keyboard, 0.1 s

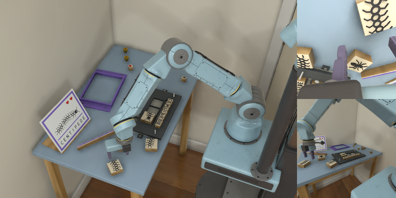R -96 1267 921, 0 100 1, -96 1 -28, 61. Base. Camera 1331, 0 72 70, 100 0 0

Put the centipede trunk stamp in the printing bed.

> a4 f6 s7 q1
